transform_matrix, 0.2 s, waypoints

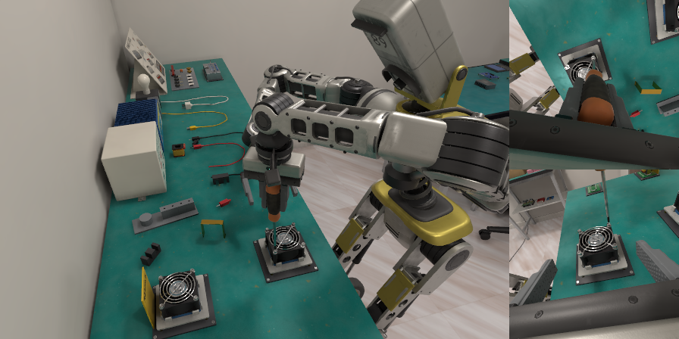R 382 -81 125, 11 92 -38, 99 -12 0, 110. L 437 49 227, 0 0 -100, 78 -63 0, 29. Base. Camera 649 517 694, -28 -76 -59, -93 37 -3
right matrix: 0.050 0.992 0.112 0.382 0.373 -0.123 0.920 -0.081 0.926 -0.004 -0.377 0.125; gripper: 0.110
left matrix: 0.629 0.777 -0.002 0.437 0.777 -0.629 0.001 0.049 0.000 -0.003 -1.000 0.227; gripper: 0.029
base: 0.000 0.000 0.000

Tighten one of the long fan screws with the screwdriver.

right matrix: 0.050 0.992 0.113 0.382 0.373 -0.123 0.919 -0.081 0.926 -0.004 -0.377 0.125
left matrix: 0.199 0.980 -0.003 0.437 0.980 -0.199 0.000 0.050 0.000 -0.003 -1.000 0.228; gripper: 0.000
